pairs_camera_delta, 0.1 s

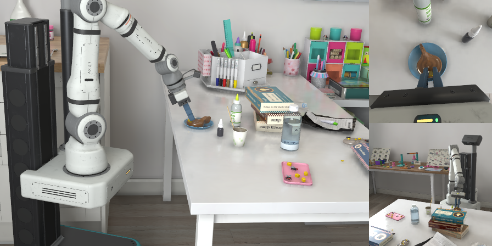R 25 -24 2008, 40 84 36, 14 33 -93, 11. Base. Camera 662, 4 -95 -32

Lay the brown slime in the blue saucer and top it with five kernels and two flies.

position x=+0 y=+0 z=+0 grip=+15 | base forward=+0 left=+0 turn_left=+0.0
